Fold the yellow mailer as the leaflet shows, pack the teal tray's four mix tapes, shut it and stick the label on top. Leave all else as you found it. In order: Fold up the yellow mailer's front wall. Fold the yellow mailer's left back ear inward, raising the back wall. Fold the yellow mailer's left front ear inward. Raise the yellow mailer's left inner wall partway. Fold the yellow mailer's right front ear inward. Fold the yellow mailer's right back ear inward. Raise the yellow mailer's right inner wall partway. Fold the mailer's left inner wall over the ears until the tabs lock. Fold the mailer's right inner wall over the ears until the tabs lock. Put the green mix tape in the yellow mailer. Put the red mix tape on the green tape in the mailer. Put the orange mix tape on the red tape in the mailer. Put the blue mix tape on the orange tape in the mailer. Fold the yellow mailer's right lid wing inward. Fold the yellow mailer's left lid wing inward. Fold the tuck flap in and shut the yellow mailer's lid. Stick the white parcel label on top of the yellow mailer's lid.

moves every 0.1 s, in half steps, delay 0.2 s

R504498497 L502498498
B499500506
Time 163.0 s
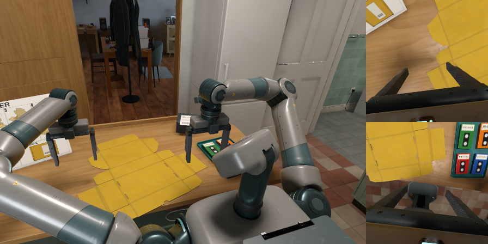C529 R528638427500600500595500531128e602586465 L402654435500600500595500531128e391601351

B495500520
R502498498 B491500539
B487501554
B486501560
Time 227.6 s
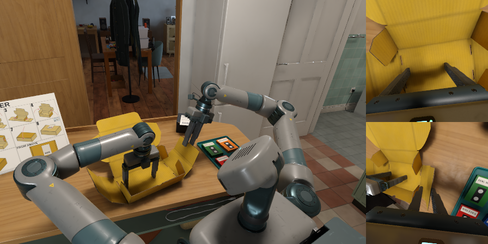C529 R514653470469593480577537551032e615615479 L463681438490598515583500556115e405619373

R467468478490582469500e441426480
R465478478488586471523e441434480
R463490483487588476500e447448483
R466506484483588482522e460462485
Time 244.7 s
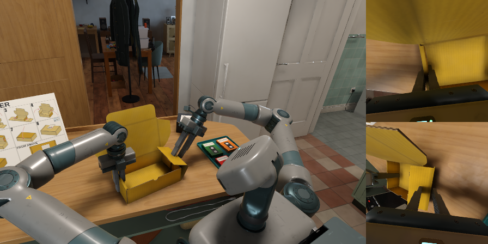C529 R500665462454583469569556546034e614626482 L445680425499600501583500555009e397614355

R473512479529500460500e386422489
R484524488539500444500e360402476
R493534495544500438507
R498546498539500444500
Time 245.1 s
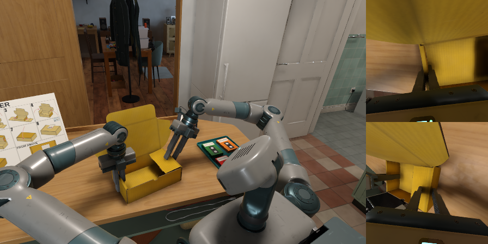C529 R493666457462589474574546549035e601621482 L445680425499600501583501555009e397614355

R506552503534500453500
R511550507522500471500
R513546506512500484489
R513530508
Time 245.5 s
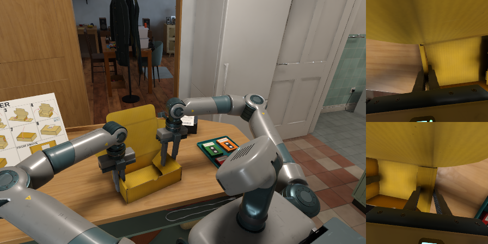C529 R492672456493600495583509555042e580608478 L445680425499600501583500555009e397614355

R518516512502500498488
R515502510500500500500
R513498508500500500490
R511496507502502498490
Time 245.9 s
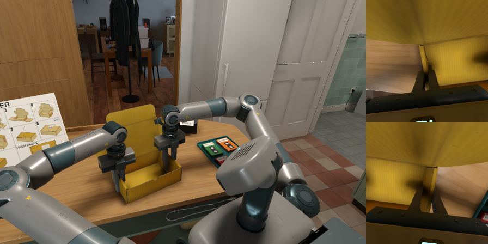C529 R494678457500600500583500556027e576608477 L445680425499600501583500555009e397614355

R507498505503500496490
R504498503503500496490
R502500502502500498492
R502500502502500498493
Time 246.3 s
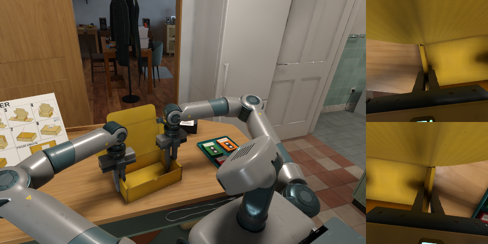C529 R495677458499600499583501555017e578609478 L445680426500600501583500555009e397614355

hold
hold
R498512498
R498522498
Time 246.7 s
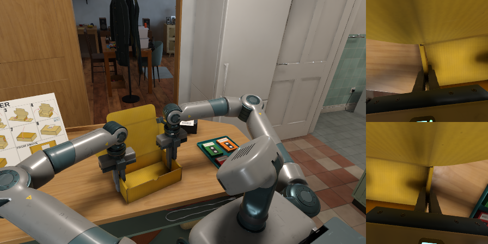C529 R495677459500600500583500556009e578608478 L445680425499600501583500555009e397614355

R498534498
R498544498
R498546498
R498542498
